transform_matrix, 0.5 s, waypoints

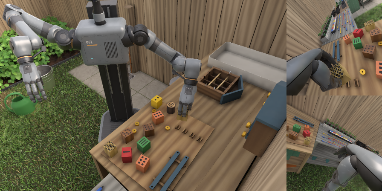R 451 -260 324, 0 1 -100, 94 34 0, 96, tips 17 -13 122, 29 106 123, 6 107 125, -18 107 121. L 497 417 178, -1 0 -100, -95 31 0, 41, tips 17 -19 124, 26 -76 124, 6 -76 124, -14 -43 56. Base. Camera 1196 232 946, -73 -1 -68, 3 100 -5
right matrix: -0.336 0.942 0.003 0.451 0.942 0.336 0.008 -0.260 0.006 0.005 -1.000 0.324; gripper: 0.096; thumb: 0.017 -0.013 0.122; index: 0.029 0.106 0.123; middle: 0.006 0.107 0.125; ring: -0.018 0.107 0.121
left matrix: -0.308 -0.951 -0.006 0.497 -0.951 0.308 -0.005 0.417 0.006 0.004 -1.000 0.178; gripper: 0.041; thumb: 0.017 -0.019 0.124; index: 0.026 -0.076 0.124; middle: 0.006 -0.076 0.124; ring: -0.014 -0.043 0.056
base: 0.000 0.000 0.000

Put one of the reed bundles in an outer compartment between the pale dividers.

right matrix: -0.336 0.942 0.003 0.451 0.942 0.336 0.007 -0.260 0.005 0.005 -1.000 0.324
left matrix: 0.209 -0.978 -0.008 0.350 -0.978 -0.209 -0.014 0.542 0.012 0.011 -1.000 0.176; gripper: 0.026; thumb: 0.022 -0.057 0.110; index: 0.024 -0.055 0.119; middle: 0.006 -0.056 0.118; ring: -0.013 -0.043 0.056
base: 0.000 0.000 -0.001
